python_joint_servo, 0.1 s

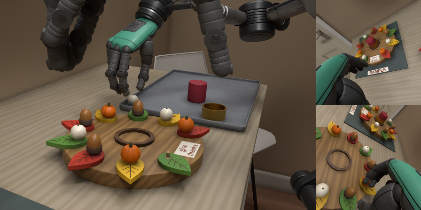R joints 55 52 -47 110 73 -67 -7, 503 -133 91, 0 2 -100, 61 79 2, 34, tips 15 22 124, 24 71 125, 6 71 126, -10 40 66, -21 39 59. L joints 58 78 -29 132 71 -87 47, 440 269 232, 0 0 -100, -100 0 0, 96, tips 15 12 123, 21 -106 124, 4 -106 125, -13 -107 122, -28 -104 102. Torso joints 234. Base. Camera 416 530 282, 4 -95 -32, -100 -7 6
right.servo_j([0.958, 0.908, -0.814, 1.925, 1.281, -1.168, -0.122])
right.gripper.move(0.034)
right.move_thumb(0.015, 0.022, 0.124)
right.move_index(0.024, 0.071, 0.125)
right.move_middle(0.006, 0.071, 0.126)
right.move_ring(-0.010, 0.040, 0.066)
right.move_little(-0.021, 0.039, 0.059)
left.servo_j([1.015, 1.361, -0.509, 2.301, 1.240, -1.511, 0.818])
left.gripper.move(0.096)
left.move_thumb(0.015, 0.012, 0.123)
left.move_index(0.021, -0.106, 0.124)
left.move_middle(0.004, -0.106, 0.125)
left.move_ring(-0.013, -0.107, 0.122)
left.move_little(-0.028, -0.104, 0.102)
torso.move(0.234)
base.move(0.000, 0.000, 0.000)

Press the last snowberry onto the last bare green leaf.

right.servo_j([0.940, 0.965, -0.767, 1.801, 1.488, -1.194, -0.471])
right.move_thumb(0.015, 0.023, 0.124)
right.move_middle(0.006, 0.072, 0.126)
left.servo_j([1.016, 1.360, -0.509, 2.301, 1.239, -1.512, 0.818])
